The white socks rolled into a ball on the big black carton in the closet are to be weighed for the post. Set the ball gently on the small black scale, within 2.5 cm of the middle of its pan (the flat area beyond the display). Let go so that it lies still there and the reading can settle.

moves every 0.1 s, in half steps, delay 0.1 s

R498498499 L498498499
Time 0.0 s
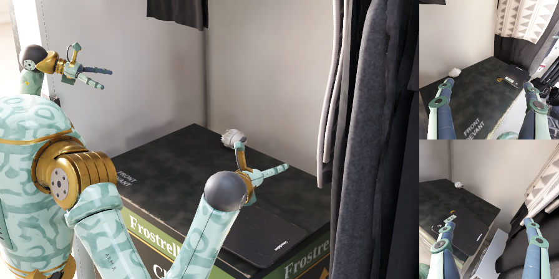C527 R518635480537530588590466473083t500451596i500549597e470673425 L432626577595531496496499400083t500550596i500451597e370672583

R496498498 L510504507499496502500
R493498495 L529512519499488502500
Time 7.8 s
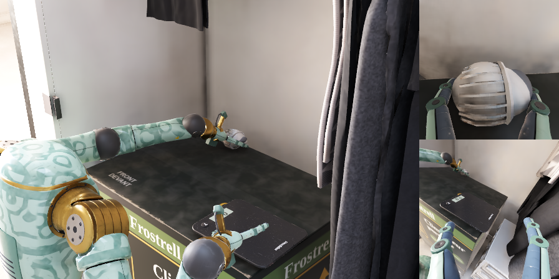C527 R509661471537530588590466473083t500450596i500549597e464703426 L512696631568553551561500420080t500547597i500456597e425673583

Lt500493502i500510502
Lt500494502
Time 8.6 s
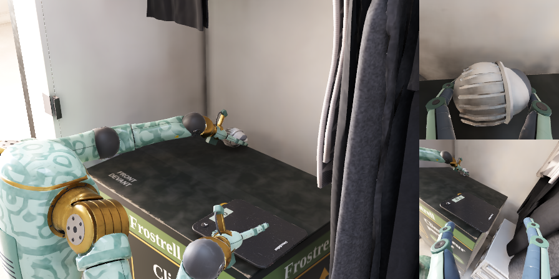C527 R509661471537530588590466473083t500450596i500549597e464703426 L512693629568553551561500420071t500543597i500461597e424672584

L504460421500520500500
L506466405499524502500
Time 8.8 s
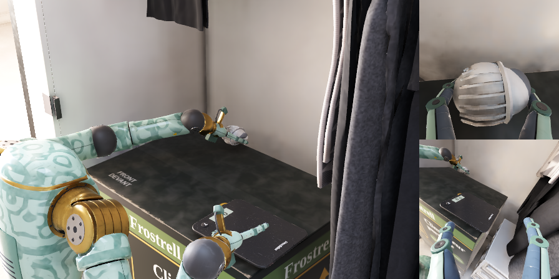C527 R509661471537530588590466473083t500450596i500549597e464703426 L512689624570553548557500418070t500543597i500461597e421672586

L506472396499524502500
L507476394500526500500
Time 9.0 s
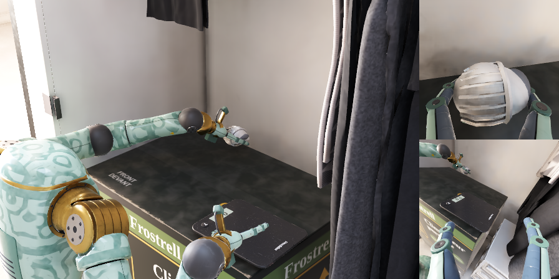C527 R509661471537530588590466473083t500450596i500549597e464703426 L513686613574553542549500413070t500543597i500462597e419672587

L507482394500526500500t500491500i500510501
L507486394499526502500
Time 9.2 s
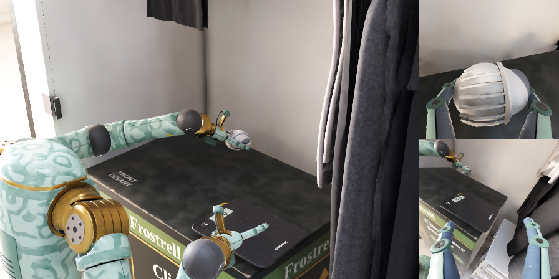C527 R509661471537530588590466473083t500450596i500549597e464703426 L514683602577553535541500409070t500542597i500462597e419673587

L507490394499526502500
L507490394499526502500
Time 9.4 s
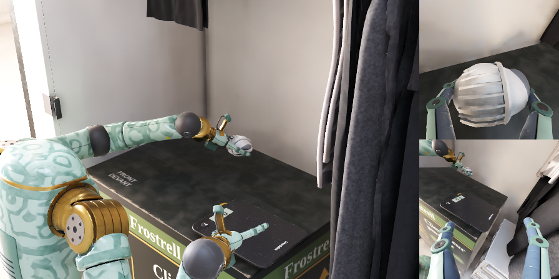C527 R509661471537530588590466473083t500450596i500549597e464703426 L515682590580554527532500405068t500541597i500462597e420673587

L507492392499526502500
L507494392500526500500
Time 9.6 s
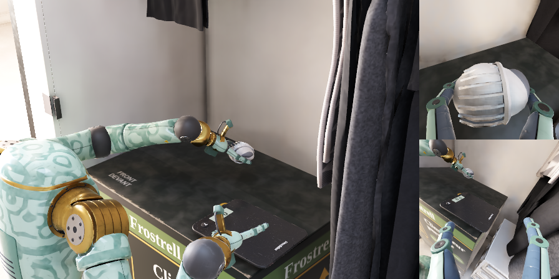C527 R509661471537530588590466473083t500450596i500549597e464703426 L516681579582555519523500403067t500541596i500463597e421673586

L507496392500526500500
L507498392499526502500
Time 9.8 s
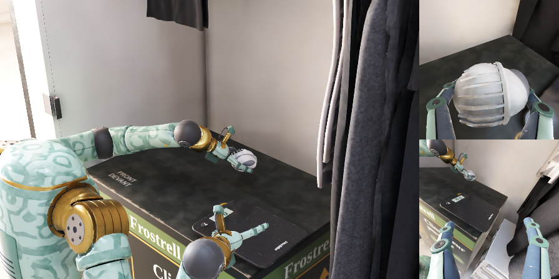C527 R509661471537530588590466473083t500450596i500549597e464703426 L517680567583555512514501401067t500540596i500463597e424673584

L509500393499526502500
L508502395497526501500
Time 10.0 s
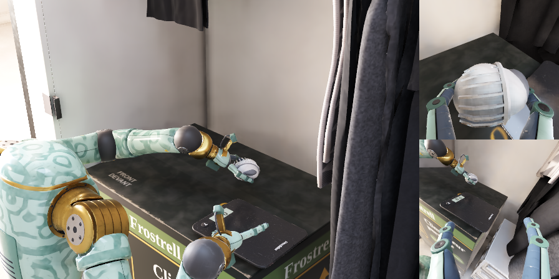C527 R509661471537530588590466473083t500450596i500549597e464703426 L518680555583555504504500400066t500540596i500463597e427673581

L507504394498526499500
L507504394500526500500
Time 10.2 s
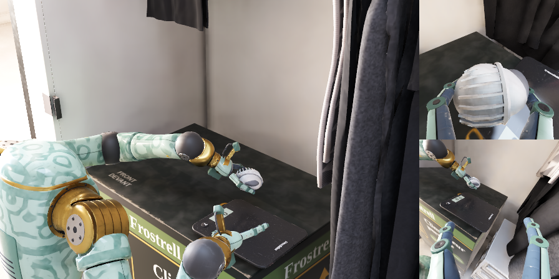C527 R509661471537530588590466473083t500450596i500549597e464703426 L519681544583556495494500400066t500540596i500463597e431673577

L506506405500524500500
L505506417500520500500
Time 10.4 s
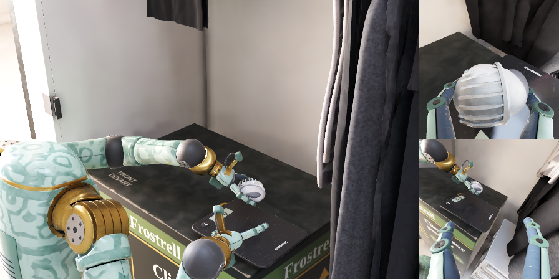C527 R509661471537530588590466473083t500450596i500549597e464703426 L520682532582556487485500401065t500540596i500463597e434674573

L504508436499516502500
L501506452499512502500
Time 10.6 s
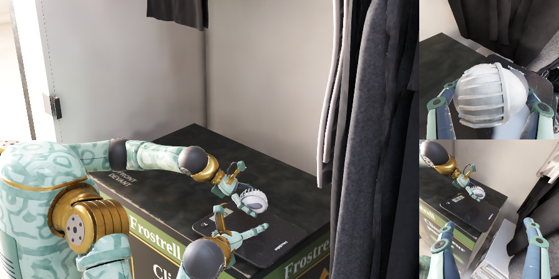C527 R509661471537530588590466473083t500450596i500549597e464703426 L520683523581556481477500403065t500540596i500464597e437674569

L500502476500506500500
L497500492
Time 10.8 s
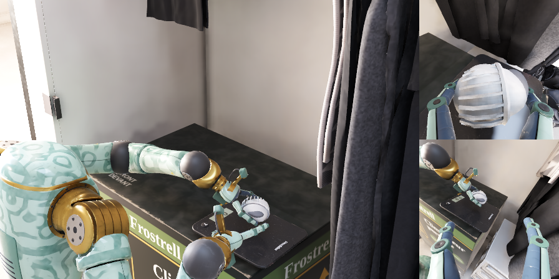C527 R509661471537530588590466473083t500450596i500549597e464703426 L521683518579557477473499404065t500540596i500464597e439674566

hold
hold
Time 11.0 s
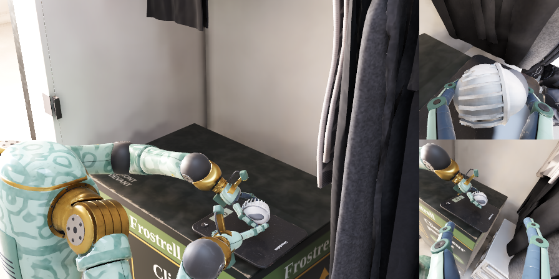C527 R509661471537530588590466473083t500450596i500549597e464703426 L521684517579556477472499404065t500540596i500464597e439674566

L502512501
L504526502
